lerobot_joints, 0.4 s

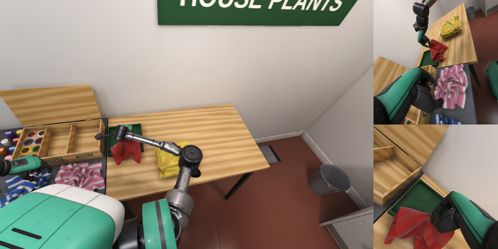R joints 87 37 -81 100 48 -77 65, 583 -85 139, 2 0 -100, 100 0 2, 0, tips 15 38 123, 17 53 123, 7 45 63, -10 43 56, -22 42 50. L joints 78 88 -61 124 109 -63 -26, 409 248 204, 1 0 -100, -51 86 0, 20, tips 15 -22 124, 15 -72 126, 6 -43 74, -10 -40 66, -22 -39 59. Torso joints 234. Base. Camera -29 -203 971, 60 -24 -76, -26 -96 10
{"right_j1.pos": 87.4, "right_j2.pos": 37.5, "right_j3.pos": -80.8, "right_j4.pos": 100.5, "right_j5.pos": 48.3, "right_j6.pos": -76.6, "right_j7.pos": 64.9, "right_grip.pos": 0, "right_thumb_x.pos": 15.2, "right_thumb_y.pos": 38.3, "right_thumb_z.pos": 122.7, "right_index_x.pos": 16.7, "right_index_y.pos": 53.0, "right_index_z.pos": 123.4, "right_middle_x.pos": 6.9, "right_middle_y.pos": 45.1, "right_middle_z.pos": 62.7, "right_ring_x.pos": -10.4, "right_ring_y.pos": 43.4, "right_ring_z.pos": 55.5, "right_little_x.pos": -22.1, "right_little_y.pos": 42.0, "right_little_z.pos": 50.5, "left_j1.pos": 77.7, "left_j2.pos": 88.3, "left_j3.pos": -61.1, "left_j4.pos": 124.3, "left_j5.pos": 109.2, "left_j6.pos": -63.2, "left_j7.pos": -25.7, "left_grip.pos": 21, "left_thumb_x.pos": 14.8, "left_thumb_y.pos": -22.4, "left_thumb_z.pos": 124.4, "left_index_x.pos": 15.0, "left_index_y.pos": -71.7, "left_index_z.pos": 125.7, "left_middle_x.pos": 6.0, "left_middle_y.pos": -43.5, "left_middle_z.pos": 74.2, "left_ring_x.pos": -10.1, "left_ring_y.pos": -40.0, "left_ring_z.pos": 65.6, "left_little_x.pos": -21.7, "left_little_y.pos": -38.8, "left_little_z.pos": 59.4, "t1.pos": 234.5, "forward.pos": 0.0, "left.pos": 0.0, "turn_left.pos": 0.0}

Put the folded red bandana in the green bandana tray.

{"right_j1.pos": 87.5, "right_j2.pos": 34.6, "right_j3.pos": -81.9, "right_j4.pos": 93.2, "right_j5.pos": 50.2, "right_j6.pos": -73.7, "right_j7.pos": 61.8, "right_grip.pos": 0, "right_thumb_x.pos": 16.5, "right_thumb_y.pos": 46.7, "right_thumb_z.pos": 119.6, "right_index_x.pos": 17.9, "right_index_y.pos": 45.7, "right_index_z.pos": 120.6, "right_middle_x.pos": 6.8, "right_middle_y.pos": 44.4, "right_middle_z.pos": 63.4, "right_ring_x.pos": -10.6, "right_ring_y.pos": 43.1, "right_ring_z.pos": 55.6, "right_little_x.pos": -21.4, "right_little_y.pos": 41.3, "right_little_z.pos": 51.0, "left_j1.pos": 77.6, "left_j2.pos": 88.3, "left_j3.pos": -61.2, "left_j4.pos": 124.3, "left_j5.pos": 109.2, "left_j6.pos": -63.2, "left_j7.pos": -25.7, "left_grip.pos": 21, "left_thumb_x.pos": 14.9, "left_thumb_y.pos": -22.3, "left_thumb_z.pos": 124.4, "left_index_x.pos": 14.9, "left_index_y.pos": -71.9, "left_index_z.pos": 125.5, "left_middle_x.pos": 6.1, "left_middle_y.pos": -43.2, "left_middle_z.pos": 74.5, "left_ring_x.pos": -10.1, "left_ring_y.pos": -39.9, "left_ring_z.pos": 65.8, "left_little_x.pos": -21.1, "left_little_y.pos": -39.0, "left_little_z.pos": 59.2, "t1.pos": 234.8, "forward.pos": 0.0, "left.pos": -0.2, "turn_left.pos": 0.0}
